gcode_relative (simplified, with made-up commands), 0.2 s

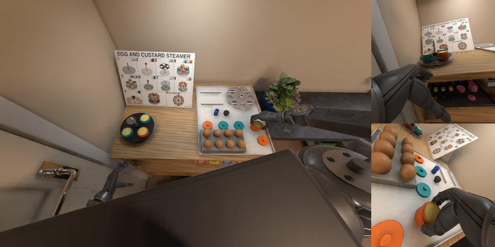R 332 -482 42, 0 0 -100, 83 56 0, 47, tips 13 9 105, 20 69 105, 6 69 105, -8 34 54, -18 33 49. L 264 216 9, 27 -57 -78, -96 -9 -27, 81, tips 13 10 103, 18 -89 104, 3 -90 105, -11 -90 102, -24 -88 86. Base. Head -15 60. Camera 115 -19 631, 48 -13 -87, -26 -97 0

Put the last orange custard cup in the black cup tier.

T1 G91 G1 X2.6 Y8.0 Z20.7 A0.0 B0.0 C0.3 S31.6
T1 M100 (thumb) -0.5 1.9 0.0
T1 M100 (index) 0.2 -2.8 0.6
T1 M100 (middle) 0.0 -2.7 0.2
T1 M100 (little) 0.6 0.0 -1.0
T2 G91 G1 X0.1 Y-0.3 Z0.0
